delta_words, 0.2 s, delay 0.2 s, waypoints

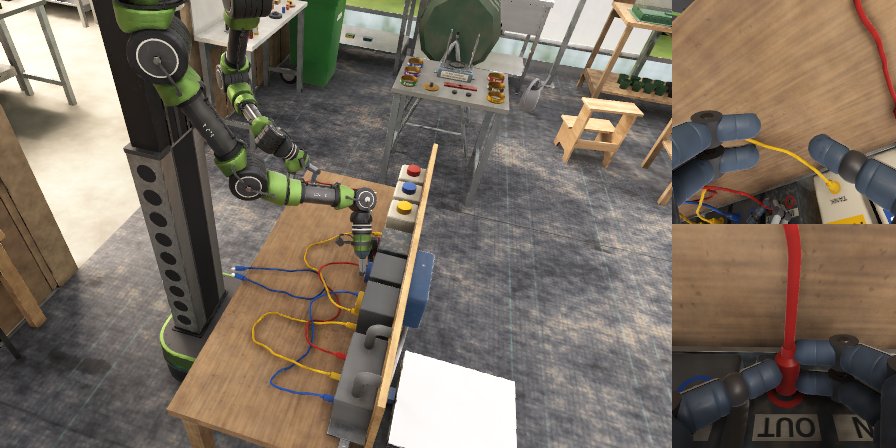R 177 1032 939, 21 98 -4, 15 1 99, 6, tips 0 -10 126, 12 14 130, -12 13 131. L -33 956 1226, 30 93 -21, 79 -12 60, 31, tips 0 25 129, 12 -23 130, -12 -23 130. Base. Camera 1895, 5 67 74, 100 -8 0

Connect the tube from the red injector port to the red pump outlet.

R right 14 up 4 near 4 ccw 1 close 6t500517488i500484491m500483490 L right 0 cw 1 open 1t500500500i500500500m500500500 B501500500
